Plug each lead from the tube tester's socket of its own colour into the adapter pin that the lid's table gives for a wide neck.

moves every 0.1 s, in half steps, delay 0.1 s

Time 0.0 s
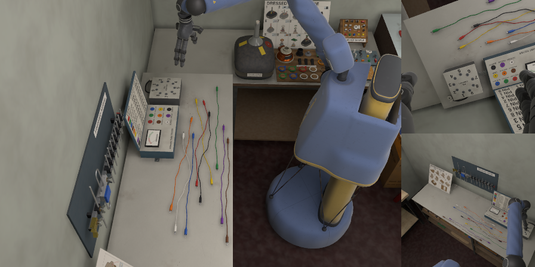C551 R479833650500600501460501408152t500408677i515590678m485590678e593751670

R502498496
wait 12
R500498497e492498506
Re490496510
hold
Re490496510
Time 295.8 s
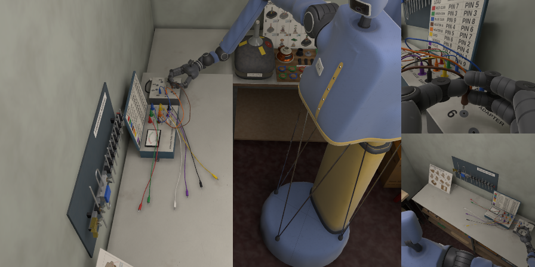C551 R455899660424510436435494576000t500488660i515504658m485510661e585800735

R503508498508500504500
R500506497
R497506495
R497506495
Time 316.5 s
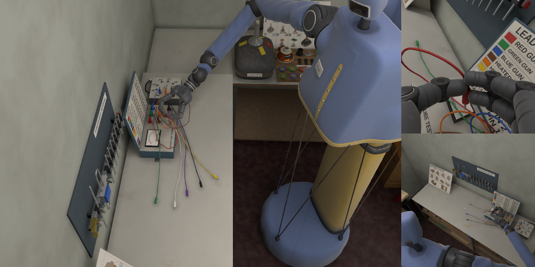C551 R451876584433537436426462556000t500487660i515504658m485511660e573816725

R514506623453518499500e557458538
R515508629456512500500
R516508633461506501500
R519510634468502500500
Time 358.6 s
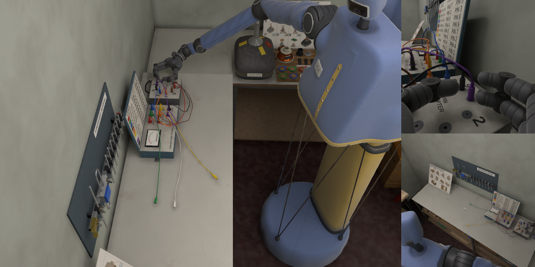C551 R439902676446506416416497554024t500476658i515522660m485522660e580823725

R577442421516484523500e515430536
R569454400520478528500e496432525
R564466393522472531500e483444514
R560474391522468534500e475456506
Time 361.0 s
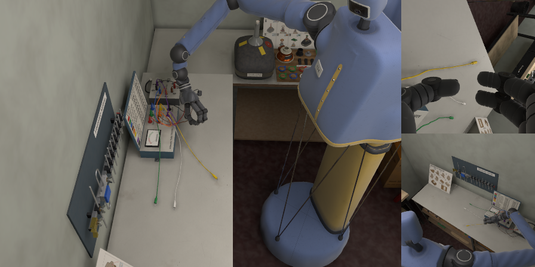C551 R493888575533570437560433457023t500477658i515522660m485522660e537796710

R533506425513446540500
R532506424512444541500e423494420
R533508422513444540500
R534510424515444538500
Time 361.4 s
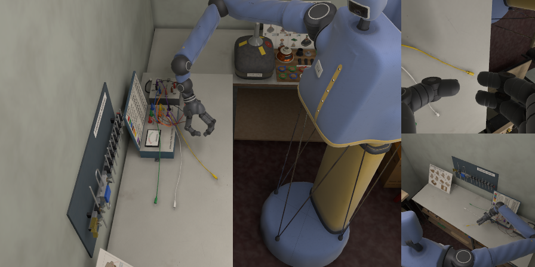C551 R499891560531584457589458484023t500477658i515522660m485522660e522797695

R535512421514442537500
R537516420515442536500
R537520420516444533500
R537522420515444531500e433484361
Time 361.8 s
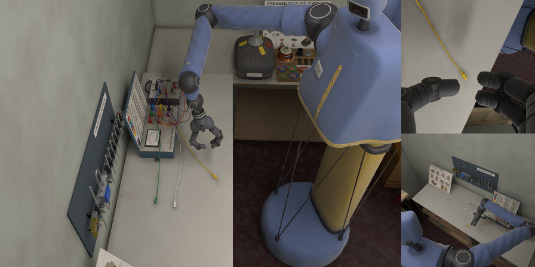C551 R506895544521595477596484521023t500477658i515522660m485522660e506797672

R533526422516448530500e433458354
R531530426517452527500e441454348
R529534438516458523500e457466359
R524534454513466518500e470466382
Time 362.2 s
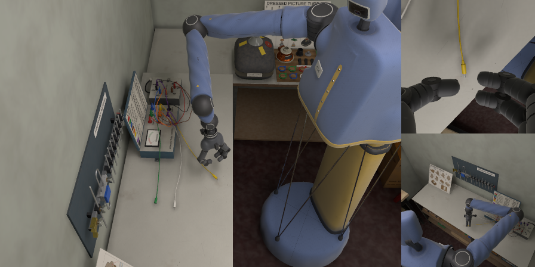C551 R512901528507600494583498555023t500477658i515522660m485522660e492791641

R516532471508478511500e483474417
R508528484503490505500e492486451
R505518494501496502500e497496482
Re499498496
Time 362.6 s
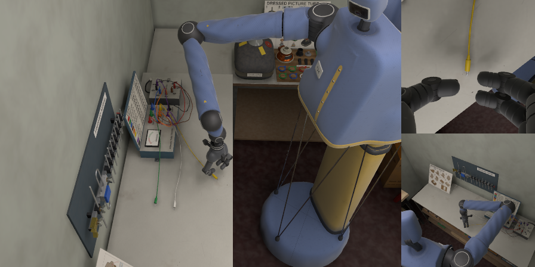C551 R514908523500600500575500566023t500477658i515522660m485522660e487785621

hold
hold
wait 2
R498508504
R491522511500502500500
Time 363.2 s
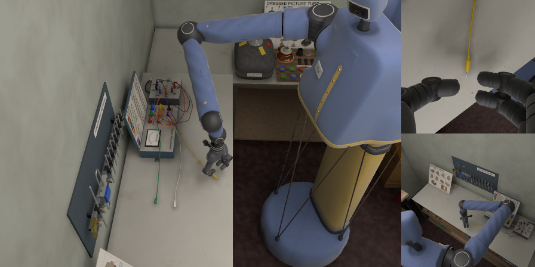C551 R514909523500600500575500566023t500477658i515522660m485522660e487785620

R486538518
R484550519500504500500
R486554515500504500500
R493550510500504500500
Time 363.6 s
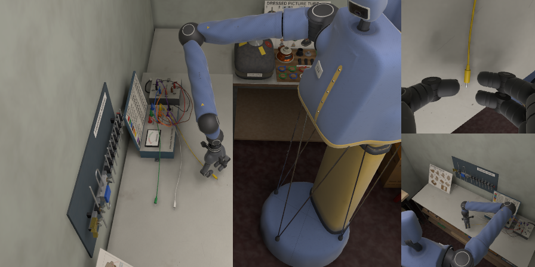C551 R511917526500600500576500565023t500477658i515522660m485522660e488789623

R498536504
R502524499
R503510498
R502502499
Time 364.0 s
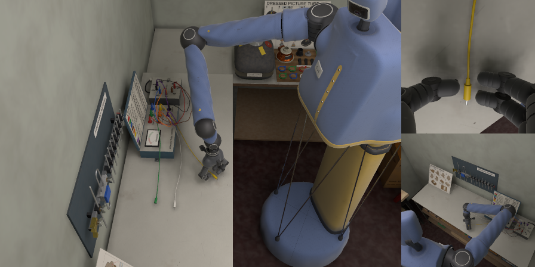C551 R510925528501600500577499564023t500477658i515522660m485522660e490795624

hold
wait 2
R503498500
R503500500
R503504500
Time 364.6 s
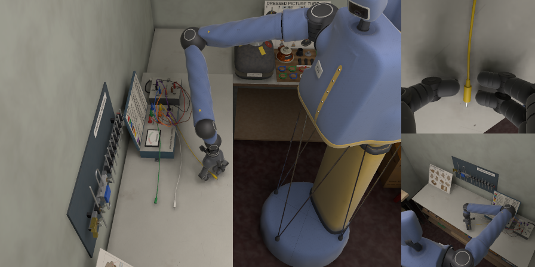C551 R510926528500600500577500564023t500477658i515522660m485522660e490795625

R502504499
R502504499
R502504499
R503504500
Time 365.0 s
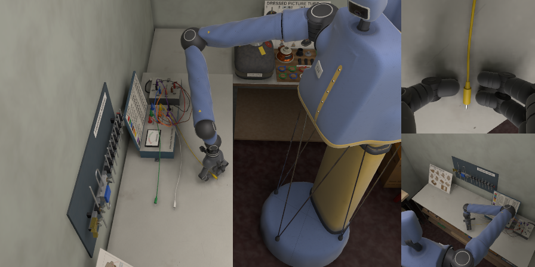C551 R510927528500600500577500564023t500477658i515522660m485522660e490796624

R503504500
R503504498
R502498499i500500501
Rt500500501
hold
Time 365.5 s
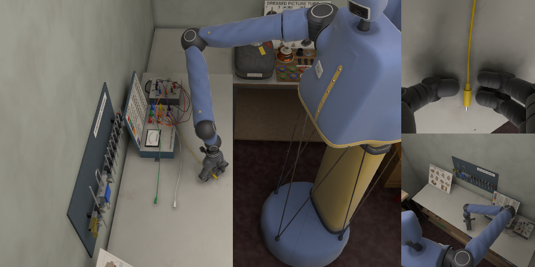C551 R510928528500600500577500564022t500477658i515522660m485522660e490796625

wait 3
R504502499
R504504499t500504500i500496500m500496500
Rt500505500i500495500m500495500
hold
Rt500503500i500496500m500496500
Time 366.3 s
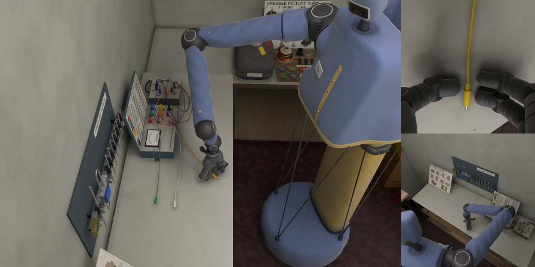C551 R510928528500600500577500564017t500480658i515519660m485519660e490797625

Rt500502501i500496501m500496501
Rt500502501i500496501m500496501
Rt500503501i500496501m500496501
Rt500503500i500495500m500495500
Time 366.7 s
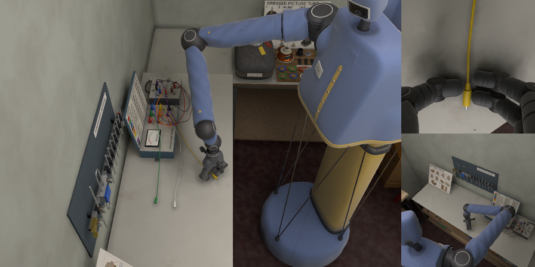C551 R510928528500600500577500564009t500483658i515514660m485515660e490797625

Rt500501500i500495500m500495500
Rt500498500i500495500m500501500
Ri500495500
Ri500495500
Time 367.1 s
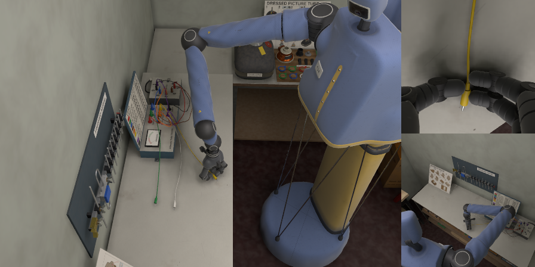C551 R510928528500600500577500564004t500484658i515509660m485512660e490797625

Ri500496501
Ri500496501
Rt500506498i500498498m500496498
Rt500511495i500494496m500491496
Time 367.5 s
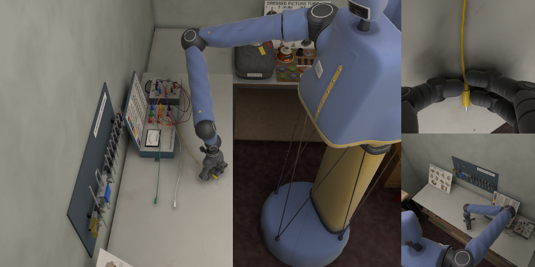C551 R510928528500600500577500564003t500483658i515505660m485513660e490797625

Rt500515492i500491494m500488494
hold
Rt500513493i500491495m500488495
R503496498
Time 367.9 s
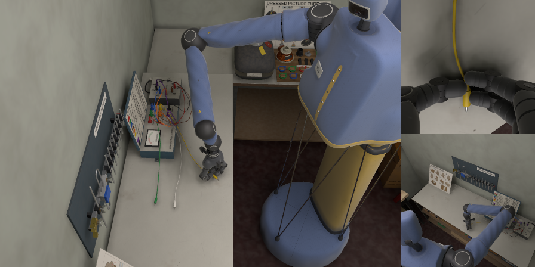C551 R510928528500600500577500564000t500487657i515504658m485512659e490797625

R503490498i500490495
R502482499t500512493i500491495
R502474499t500509495i500493496m500491496
R502470499t500506497i500496498m500493498
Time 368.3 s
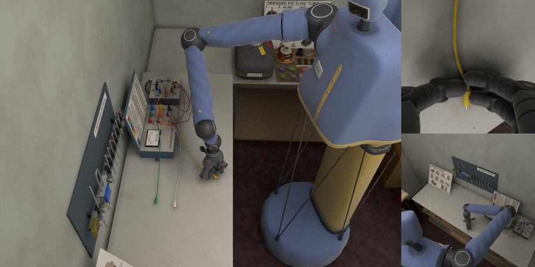C551 R510927528500600500577500564000t500487658i515504659m485512660e490796625

R502472499
R503482498m500493497
R503492498i500495497
hold
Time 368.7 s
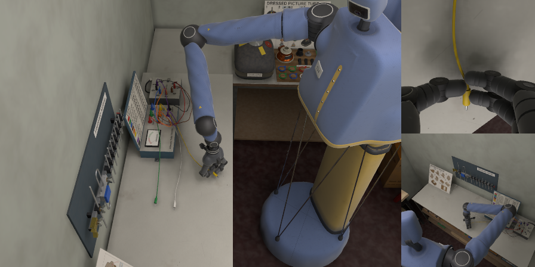C551 R510922528500600500577500564000t500486658i515504660m485512661e489793626

hold
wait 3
R503500498
hold
hold
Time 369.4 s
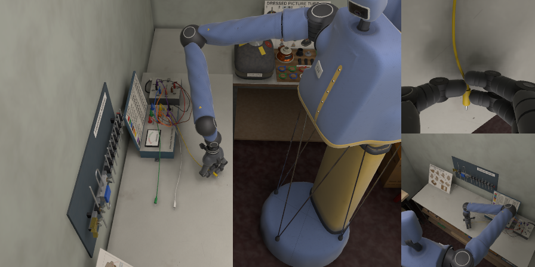C551 R510922528500600500577500564000t500486658i515504660m485512661e489793625

hold
R501478502t500509495i500494496m500491495
R499460506499504498500i500493496
R494444512494518492500
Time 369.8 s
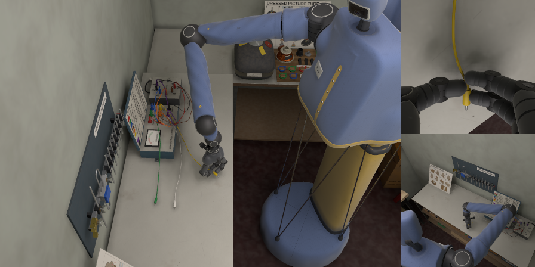C551 R510919528500600500577500564000t500487658i515504660m485512661e489792626

R488438518488536484500t500509495
R484432526484550477500t500510494i500492496m500490495
R480432534483558473500t500512493i500491495m500488494e530482626
R478434535482560468500t500514491i500489493m500486492
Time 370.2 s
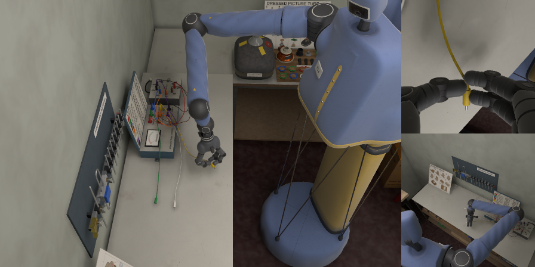C551 R507907533511599489592494540000t500487658i515504660m485512661e492788641

R479436532484560467500t500516490i500488492m500485492
R480442534486560466500t500518488i500486491m500484491
R478444535485560464500t500520487i500485490m500482490
R478450538486560463500
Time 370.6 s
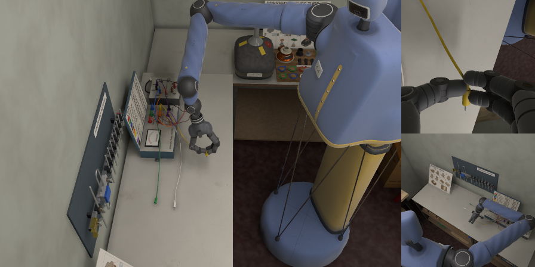C551 R503894540525592470596473499000t500487658i515503660m485511660e500786665

R477456541488560462500t500520486i500484489
R477460543488560462500e563510593
R475466545488558459500e566508590
R475472547488558459500e569514583
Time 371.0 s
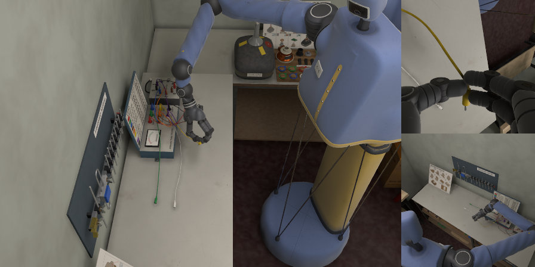C551 R498884548531581450576447462000t500487658i515503660m485511660e513788686

R473476549488556459500e570514578
R473480551489556456500
R473484551489556456500
R473488551489554456500
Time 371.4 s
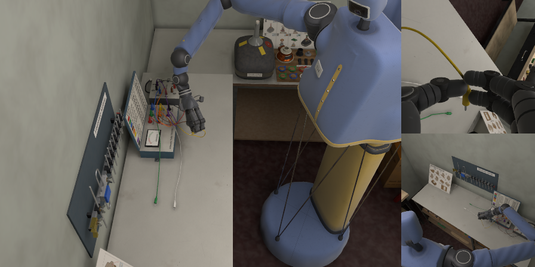C551 R491879559529567431536426443000t500487658i515503660m485511660e527790703

R473492551486554456500
R474494553486554456500
R475496555486552456500
R472496554485552454500
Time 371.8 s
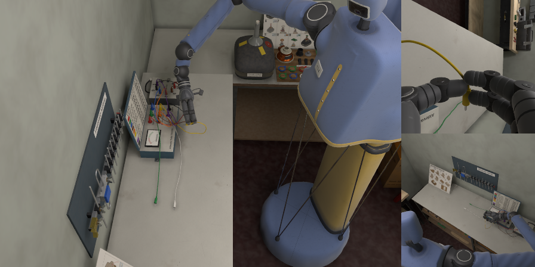C551 R485878570518552417487417445000t500487658i515503660m485511660e542793715

R472498554485552454500
R472498557482552454500
R471496560480552455500e562490539
R472498561479550456500e556488534
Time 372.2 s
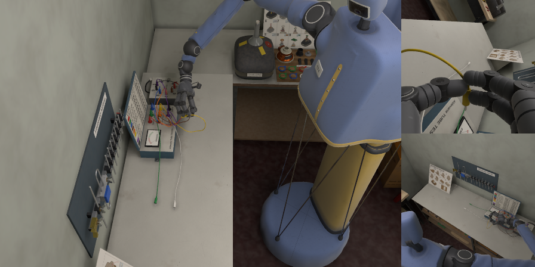C551 R478877582500538408442425468000t500487658i515503660m485511660e556793725

R472498561477550457500
R472500564474550457500
R471500570473548458500
R470500575471548459500
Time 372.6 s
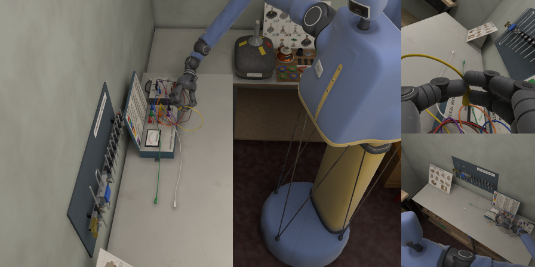C551 R471877596477526406416446505000t500487658i515503660m485511660e567790731

R471502580469546460500
R470504585467544464500
R470506592467542467500
R466506600468538472500
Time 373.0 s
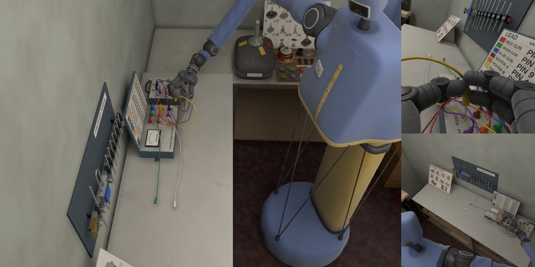C551 R463877614454516413412477542000t500487658i515503660m485511660e575788735

R465506603468532476500
R463508610474526481500
R461508614481518487500e502510499
R457506616488510494500e495510496
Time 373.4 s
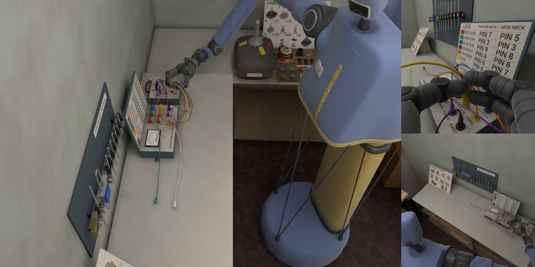C551 R455879638439509421421502562000t500487658i515503660m485511660e579788736

R458506613
R468504586
R481506556
R485504540e507530495
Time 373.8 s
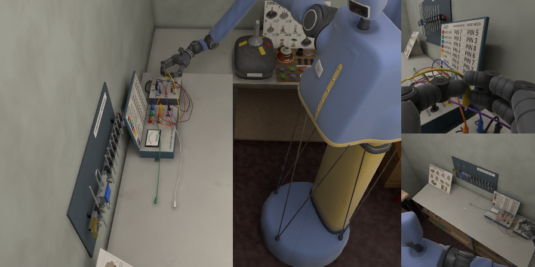C551 R447881659437507423423506563000t500487658i515503660m485511660e578789736

R486506539t500517488i500487491m500484491e515536497
R487506541t500514491i500489493m500487493e514540495
R481518553t500511494i500492495m500489495e510550490
R475540565t500510495i500493496m500490496e503572480
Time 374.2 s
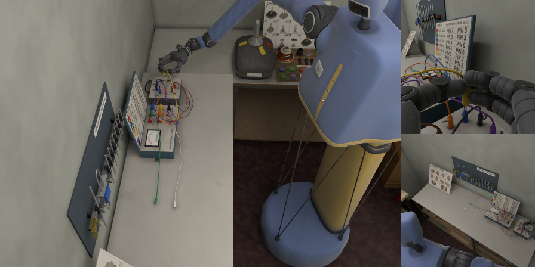C551 R443883669437507423423506563000t500487659i515503660m485511660e581794736

R477556558t500510494m500490495e503588473
R484560533e506590471
R493552515t500512492i500491494m500488493e506576474
R496536505t500514491i500489493m500486493e504558478
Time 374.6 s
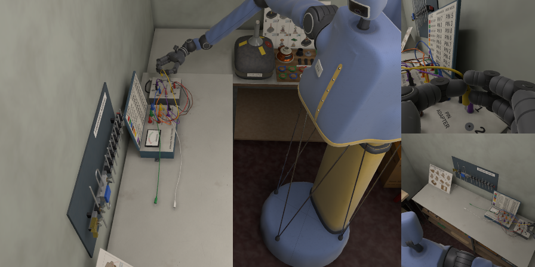C551 R439895679437507423423506563000t500487659i515503660m485511661e582809732

R500518503t500512493i500491494m500488494
Rt500510494i500493495m500490495
hold
hold
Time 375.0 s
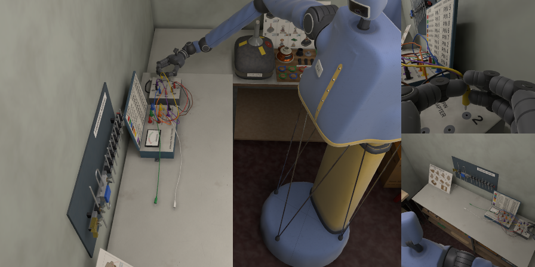C551 R438899680437507423423506564000t500487659i515503660m485511661e583815729

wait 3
R502494499
hold
R502494499
hold
hold
R503496498
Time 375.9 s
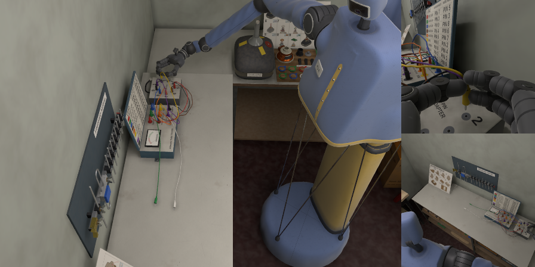C551 R438899680437507423423506564000t500487659i515503660m485511661e583815729

R503500498501500502500
R504506499503500505500
R506508501503500505500
R507506500503500505500
R505506497
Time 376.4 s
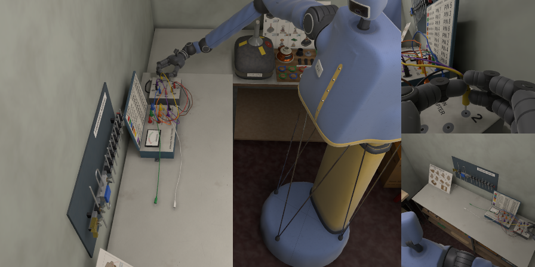C551 R438901680436507423423503564000t500487659i515503660m485511661e583816729

R501506494501500502500e501528487
R498504494e501528487
R498504494e499524488
R499504496e499524488
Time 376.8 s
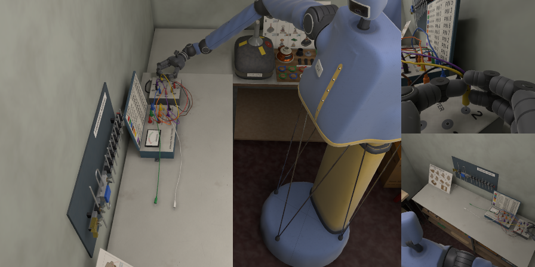C551 R438903679436507423423501564000t500487659i515503660m485511661e583819728

R503506498e500524490
R504504499e500522490
R503504500t500511494i500492495e500522490
R503504500t500513492i500491494m500488493e499524488
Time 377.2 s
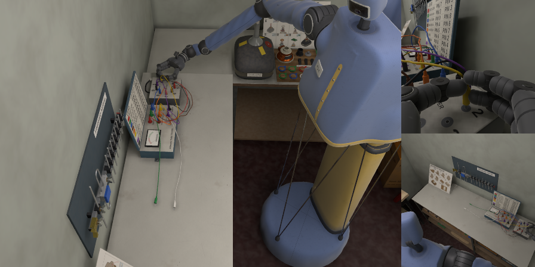C551 R438904679436507423423501564000t500487659i515503660m485511661e584821727

R503506498t500515490i500489492m500486492e502524489
R503506498t500517489i500487491m500484491e499524488
R503508498t500519487i500486490m500483490e499522488
R504512499t500520486i500484489m500481489
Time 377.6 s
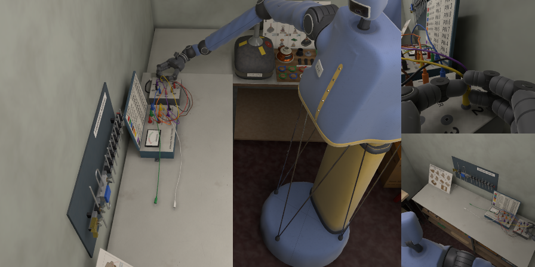C551 R438905679436507423423501564000t500487659i515503660m485511661e585823726

R504514499
R504518499t500521486
R502516499
hold
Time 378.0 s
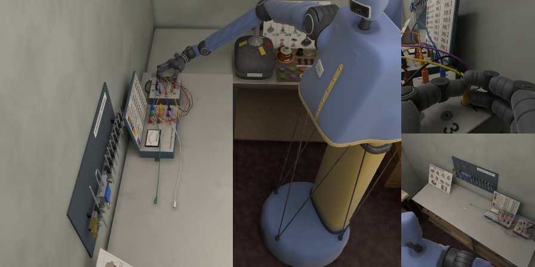C551 R438907679437507423423501564000t500487659i515502660m485511661e585825725

hold
hold
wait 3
R504508499500500500500t500520486i500486489m500482489
R503502498t500511491i500495494m500491493
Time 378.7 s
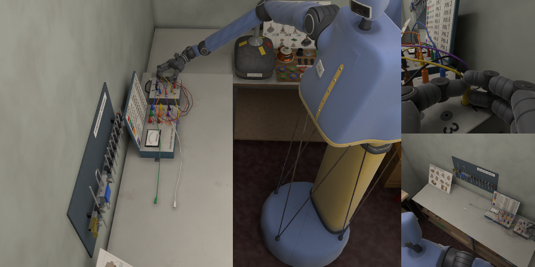C551 R438907679436507423423501564000t500487659i515502660m485511661e585825725

Rt500498497i500510498m500503497
R506500501t500490500i500519500m500510499
R516492513t500489500i500519501m500511500
R527474520501498502500t500490502m500510502e523494511
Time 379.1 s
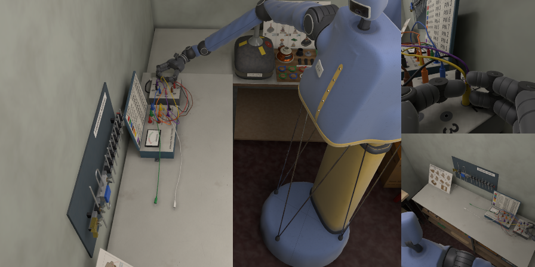C551 R438907679437507423423501564005t500484657i515510658m485514659e585825725

R534446510510494507500t500497501i500505501m500504501
R539426489520488515500
R532414452528478522500i500499500m500499500e481400536
R524420419530470525500e463404524
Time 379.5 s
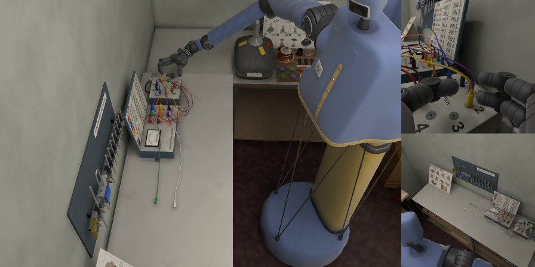C551 R444898681439510421421493560024t500476659i515522660m485522660e590814732

R513436405529468524500
R509452405526468523500
R506462412522470524500
R505470421519470523500
